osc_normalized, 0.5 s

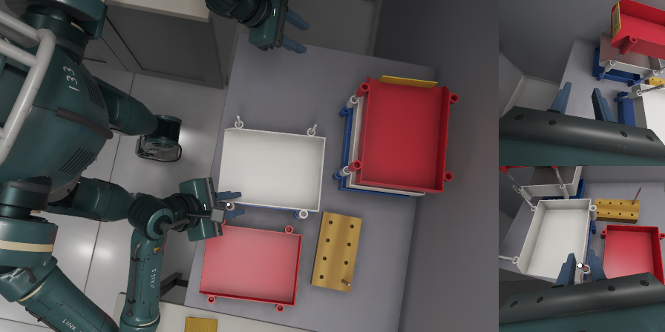R 419 -81 169, 63 26 -74, 38 -93 0, 24. L 486 277 202, 72 2 -69, 4 -100 0, 40. Base. Camera 453 -116 1100, -2 12 -99, 98 19 0

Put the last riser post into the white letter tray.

[0.101, -0.037, 0.227, 0.001, 0.000, -0.041, 0.57, 0.000, 0.000, 0.000, 0.000, 0.000, 0.000, 0.28, 0.000, 0.000, 0.000]
